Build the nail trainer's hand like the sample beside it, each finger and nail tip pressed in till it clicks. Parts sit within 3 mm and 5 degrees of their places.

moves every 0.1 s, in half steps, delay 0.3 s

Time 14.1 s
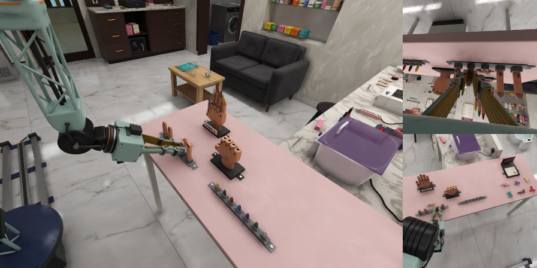C542 R482628377578550537457501590018e410468345

R500502500498500501508
hold
hold
R500498500
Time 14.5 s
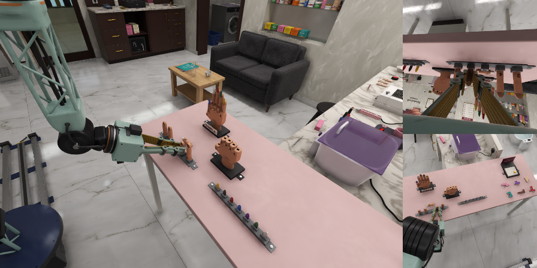C542 R482629377579550537457501590022e410469345

R502486500
R500470500
R500456500
R500452500500498502500
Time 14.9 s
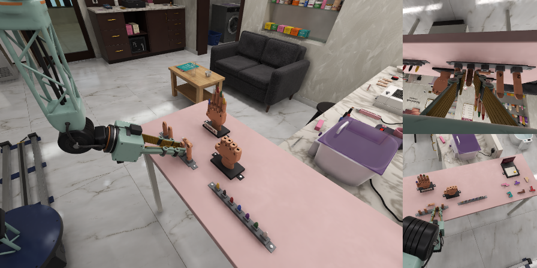C542 R482629377578550536457501590026e410468345

R500462502488488507500
R499478504474476512506
R501486506463466516500
R501490506456462518500
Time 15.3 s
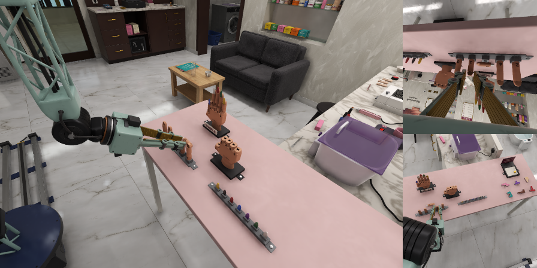C542 R482619377578551537456502590026e407460345

R501492506453460517500
R501494506451460515500
R502494507450462512500
R502494507448464510500
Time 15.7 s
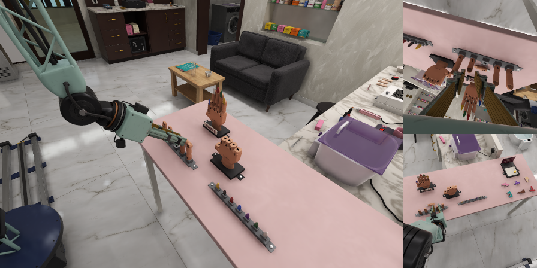C542 R482617378564566538437517576032e400446344

R502498509446466510500
R500500508446466510500
R502498509447468508500
R502498507447470506500
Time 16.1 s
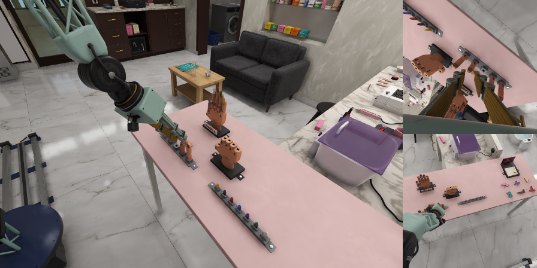C542 R483616379546585525415535539032e395437351

R504500509447472506500
R506500510445470505500
R503502511443470505500
R503502511442472502500
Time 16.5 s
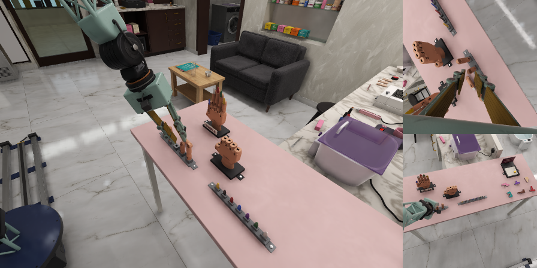C542 R483616380539592501408538501032e392435365

R502506511440474502500
R502510509440474500500
R500510508440474500500
R500512508440476500500
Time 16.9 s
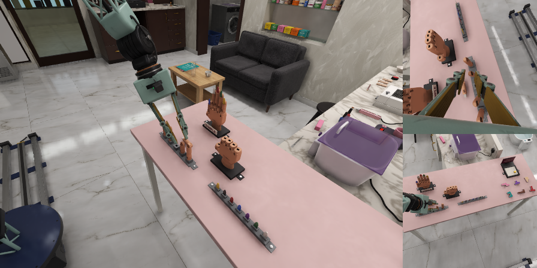C542 R484615381538588472410528466032e391441381

R498520508451480498500
R497528505466488498500
R496538501480494497500
R498548501
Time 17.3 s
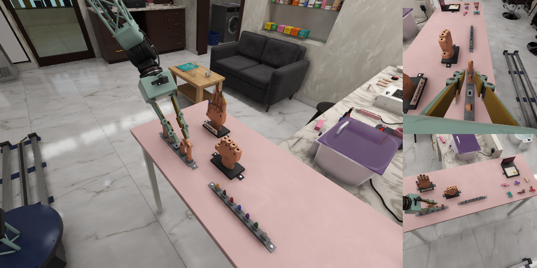C542 R485616382544574449418509443032e391453399

R498542500
R498526500500500500477
R498512501
hold
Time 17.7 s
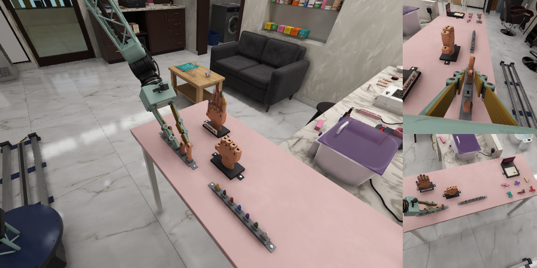C542 R485624383548564440422500437032e393466407

hold
hold
hold
hold
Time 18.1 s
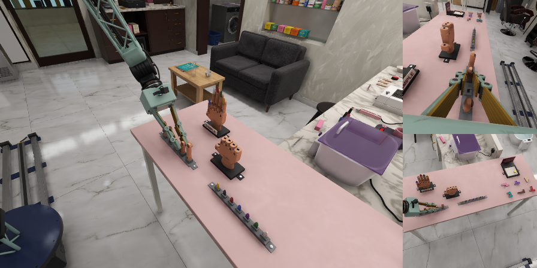C542 R484627383548564440422500437020e394469407

hold
R500486500
R502466499
R517440498500500500500
R535428498
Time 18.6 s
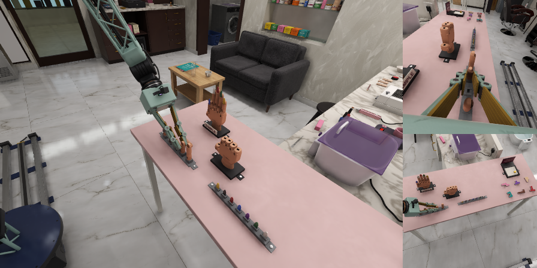C542 R484627383548564440422500437018e394468407

R562430499500502498500
R581440497
R596456497499500496500
R598466495499500494500
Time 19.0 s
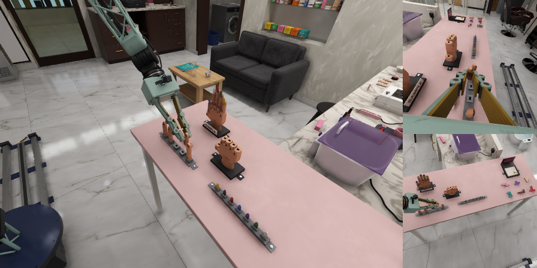C542 R490613383548565441422500437018e392461405

R594482496
R583498496498496491500
R556512497498496491500
R529526501
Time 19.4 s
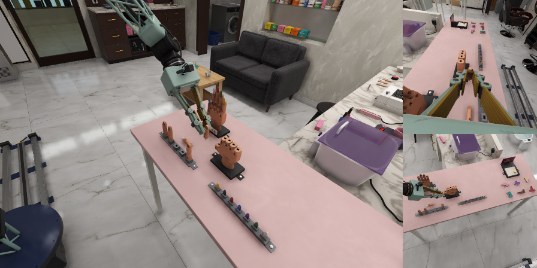C542 R510604382546565440420500440018e395463400

R508524500
R502516500
R498506500
hold
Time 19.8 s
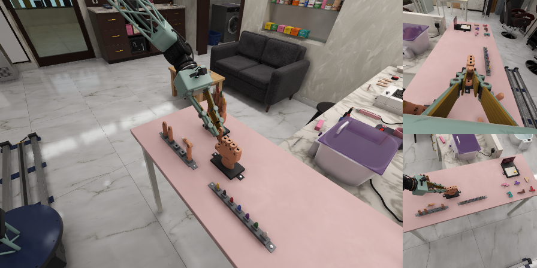C542 R520607382548563439421502439018e400473398

hold
hold
R500502500
hold
R500504500
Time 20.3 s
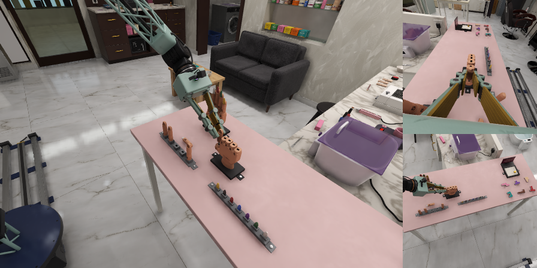C542 R520609381549563440421503438018e400474398

R500508500
R500510500
R500512500
R500512500
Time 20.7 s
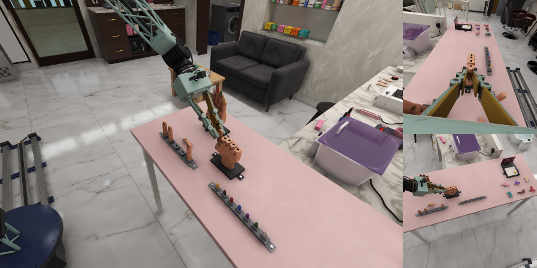C542 R520609381549563440421503438018e400474398

R500512500
R500512500
R500510500
R500510500
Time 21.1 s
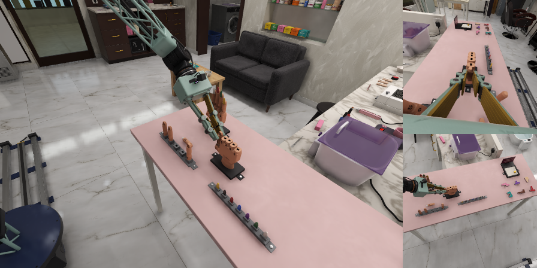C542 R520611381549563440421503438018e400476399

R500514500
R500518500
R500522500
R500526500
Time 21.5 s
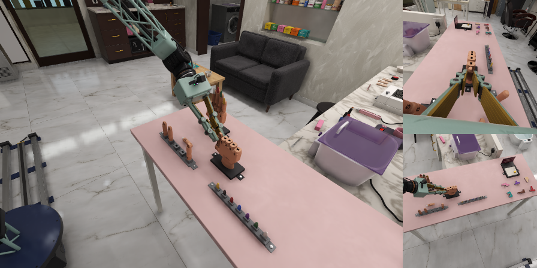C542 R520613381550562439421503438018e401478399

R500530500
R500534500
R502504500502500500500
R502502500503500503500
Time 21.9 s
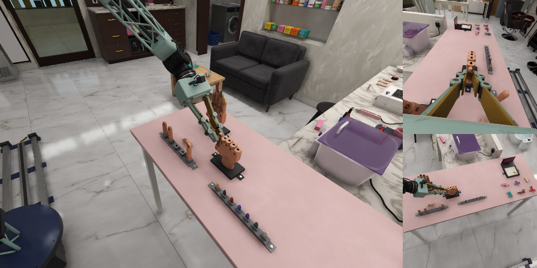C542 R520613381550561438421503439018e401479400

hold
hold
hold
hold
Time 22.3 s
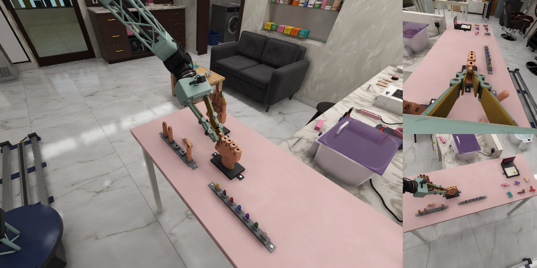C542 R520613381549561438421502439018e401479400

R500500500500500500500
hold
hold
hold
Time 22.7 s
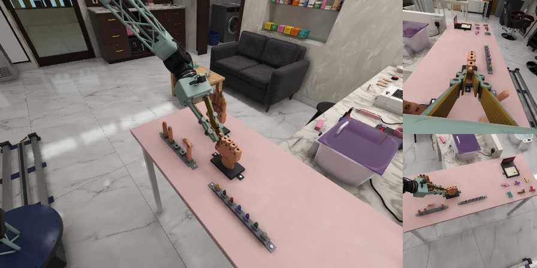C542 R520613381549562438421502439018e401479400

R500500500500500500510
R500500500500500500509
hold
hold
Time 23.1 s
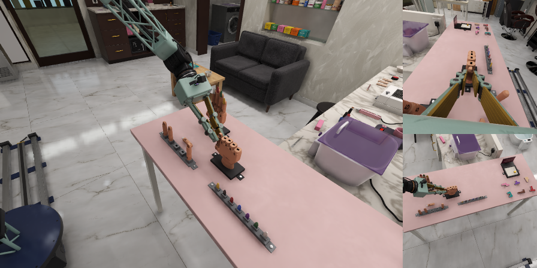C542 R520613381549562438421502439018e401479400

R500500502
R491492510502498500500
R483484519504498501505
R467478525501498502500
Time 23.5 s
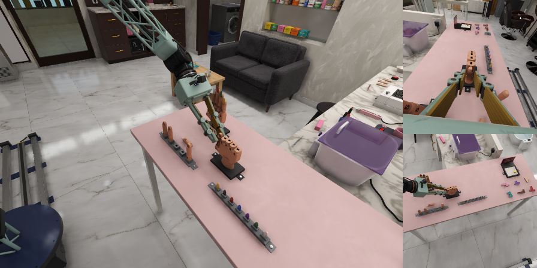C542 R520613381549562438421502439027e401479400

R456486528
R457492524504508501500
R464498514513522497500
R472506505523536491500
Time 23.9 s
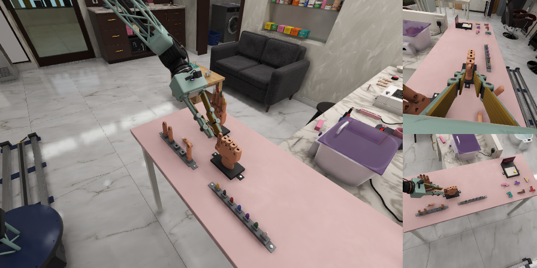C542 R515610386550563440422502437031e399474401

R478504505529546484500
R482504506531552483500
R485504504533554483500
R485506503531554483500
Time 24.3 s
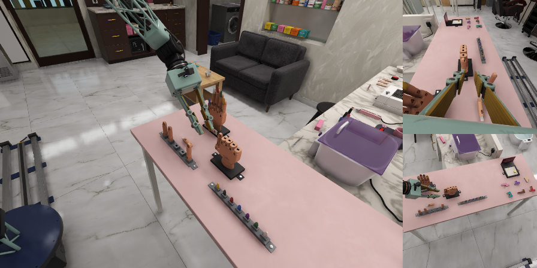C542 R508610389542567439412514454032e396470404

R485504503530554485500
R487506503530554487500
R489504503528554486500
R489506503528554488500
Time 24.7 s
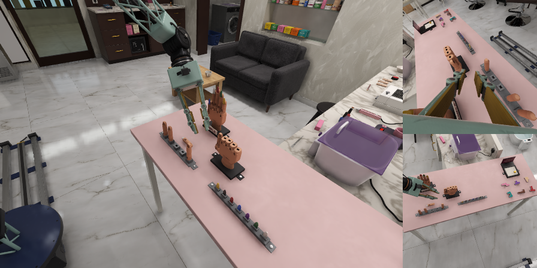C542 R504611390528576442406533497032e397470402

R489508503527554490500
R489506502527556490500
R487508501527556492500
R489506502526558494500
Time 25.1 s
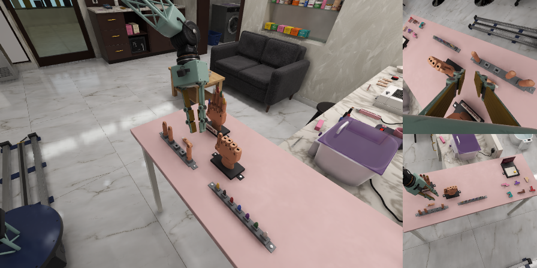C542 R501612391516584449415539537032e399471397

R489508502526558496500
R489510502525558498500
R489510502525558500500
R491510502524558502500
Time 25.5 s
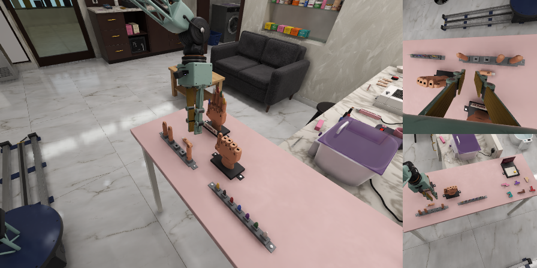C542 R499613392503592461443534575032e402472390

R491510502524560504500
R492510500523560506500
R494510501523560508500
R492514500522558512500
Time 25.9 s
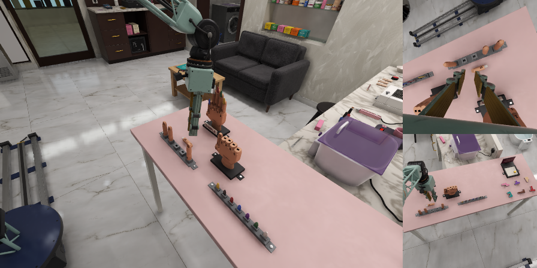C542 R497615393492597479483520596032e406473381

R492516500521558513500
R494518501521558515500
R494516501520558517500
R496518499520556517500
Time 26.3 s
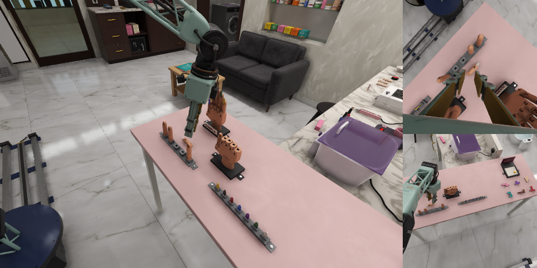C542 R495617393482598499527506596032e409477371

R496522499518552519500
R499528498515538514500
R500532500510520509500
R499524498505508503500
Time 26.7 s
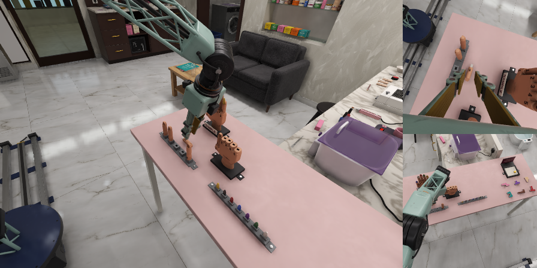C542 R494621394475594524569500573032e413482360

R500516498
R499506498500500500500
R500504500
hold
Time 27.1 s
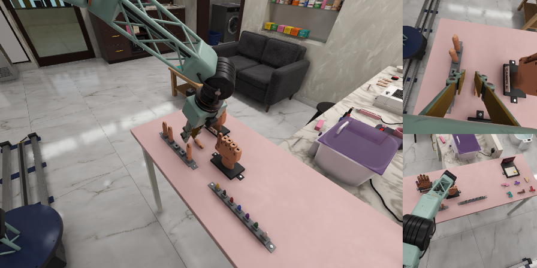C542 R493627394473590533578500562032e415489355

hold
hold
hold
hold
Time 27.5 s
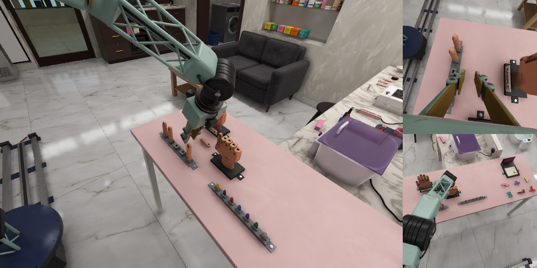C542 R493627394473590533578500562032e416490355

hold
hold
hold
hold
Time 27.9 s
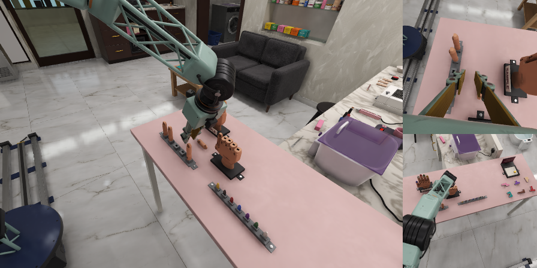C542 R493627394473591533578500562032e416490355

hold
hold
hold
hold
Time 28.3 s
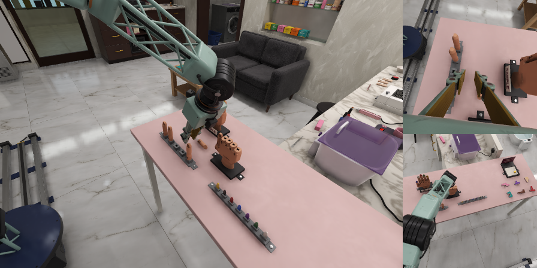C542 R493627394473591533578500562032e416490355

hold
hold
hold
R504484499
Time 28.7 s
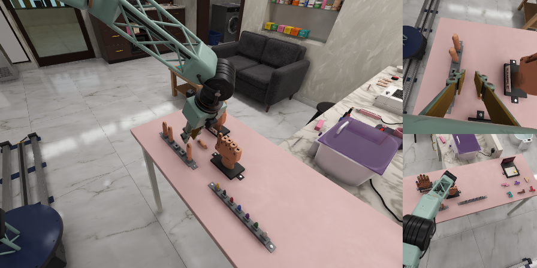C542 R493627394473591533578500562032e416490355

R513466499500502500500
R528440496500504500500
R543424494500504500500
R551418494500506500500
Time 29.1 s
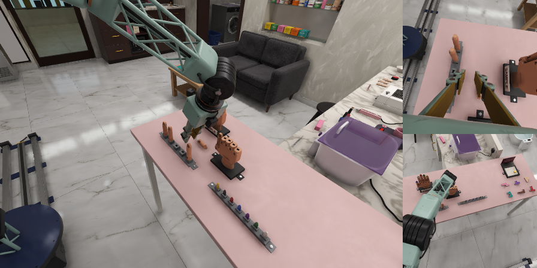C542 R494625394473591533578500562032e415489355

R548428495500506500500
R538446497
R525462498502502500500
R515478499
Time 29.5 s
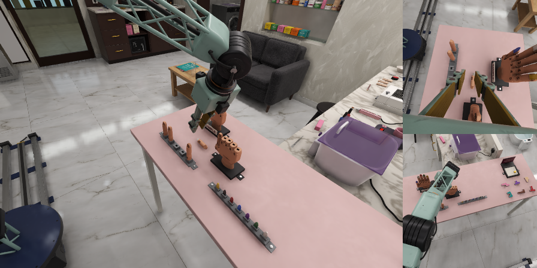C542 R502611392475591534580500559032e415487353

R508490500
hold
hold
hold
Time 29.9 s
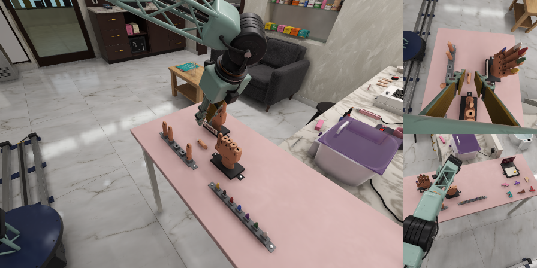C542 R508601392476591534582500558032e416491352

hold
R500512500
R500530500
R502556500
R502574500
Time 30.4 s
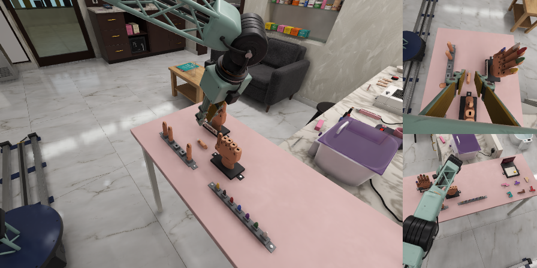C542 R509601392476591534582500558032e416492352

R502582500500498500500
R502576500
R500560500
R500540500
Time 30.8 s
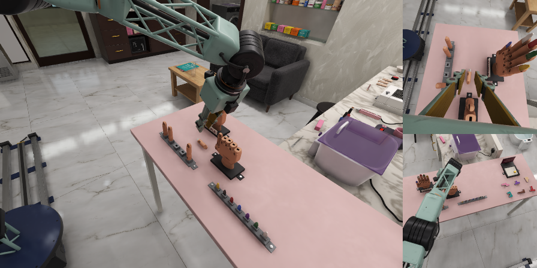C542 R509612392475591534581500558032e418500352

R502522500
R500512500
R500504500
hold
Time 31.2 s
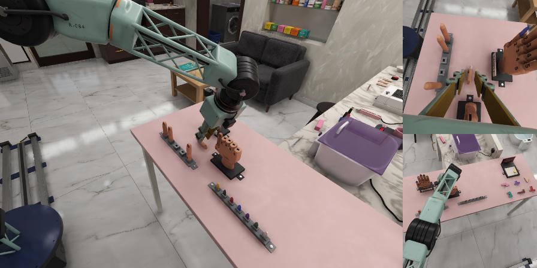C542 R509625392474590534581501559032e419511352

hold
R500502500
hold
hold
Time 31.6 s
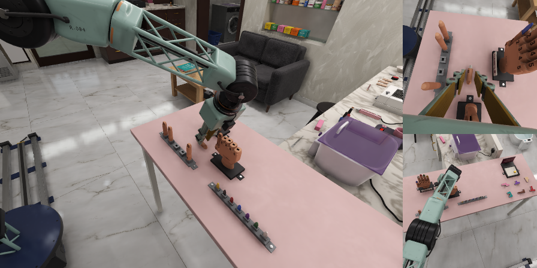C542 R509627392475591534581500559032e419512352

R500508500500498500500
R502518500500496500500
R502528500
R500526500
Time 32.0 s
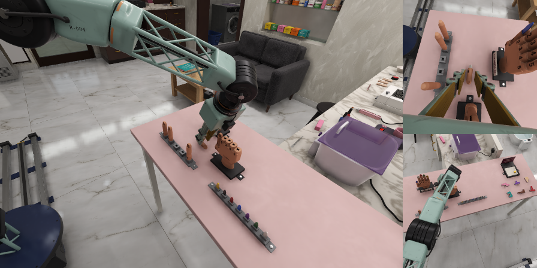C542 R509627392475591534581500559032e419512352

R500520500
R500512500
R500504500
R500502500
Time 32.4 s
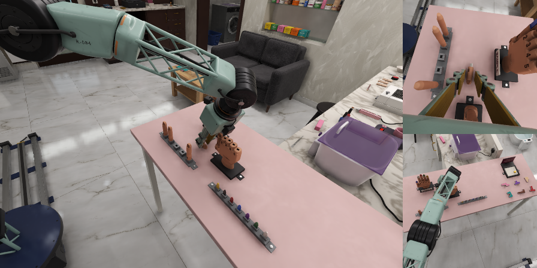C542 R509633392474591534580500560032e419518353

R500502500500500500477
hold
hold
hold
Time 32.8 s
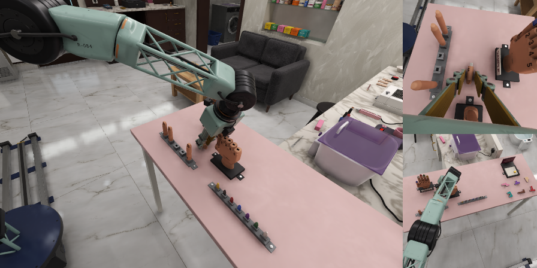C542 R509634392474591534580500560032e419520353

hold
hold
hold
hold
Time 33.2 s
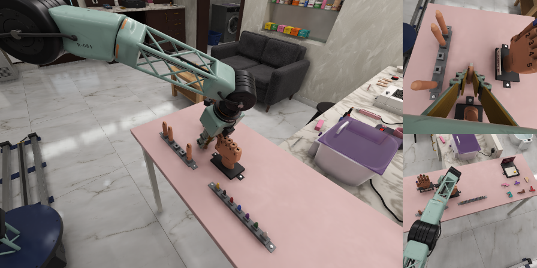C542 R509634392474591534580500560019e419520353

R500484500500500498500
R500466498499498494500
R505450495497496487500
R505448495496496483500
R503446495495496480500
R506444491494492474500
